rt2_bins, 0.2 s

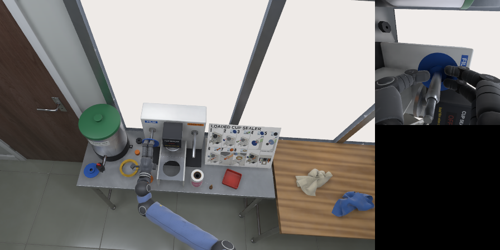R 913 -69 237, 99 0 -11, 11 0 99, 28, tips 0 -27 159, 15 23 160, -15 24 160. Base. Camera 290 -282 1550, 50 1 -86, 6 -100 3

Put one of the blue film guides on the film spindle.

0 128 128 128 129 128 128 205 128 122 130 128 132 129 128 132 129 128 128 128
